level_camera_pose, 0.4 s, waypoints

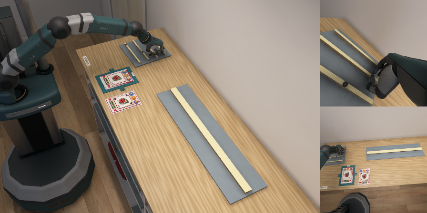R -22 1048 1369, 0 100 0, 91 0 41, 4, tips 17 33 106, 18 61 108, 7 44 74. Base. Camera 1063, 0 73 68, 100 0 0
R495762592500600500591500541004t500500500i500500500m500500500 B500500500

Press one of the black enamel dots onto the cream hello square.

R494762592500600500592500540000i501495500 B500500501
